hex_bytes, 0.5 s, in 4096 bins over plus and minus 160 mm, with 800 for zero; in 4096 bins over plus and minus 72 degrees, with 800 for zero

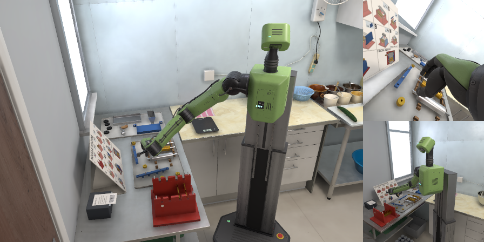R -249 1008 1444, -15 90 41, -30 -43 85, 38, tips 15 20 124, 24 73 125, 7 74 125, -10 40 66. Base. Camera 1973, -2 49 87, 100 3 0

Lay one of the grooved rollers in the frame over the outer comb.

8028017FC8008008009A58008008008008008008008008008008008003B383375F
